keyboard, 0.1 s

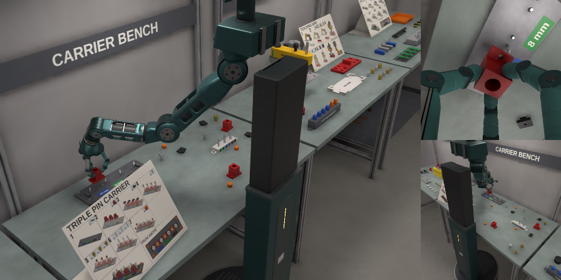R -486 1081 1544, 0 100 0, 76 0 -65, 31, tips 0 -21 152, 22 12 152, -21 12 152. Base. Camera 1174, -1 52 85, 100 1 0

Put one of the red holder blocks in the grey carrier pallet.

> d2 f3 s6 q1 x15
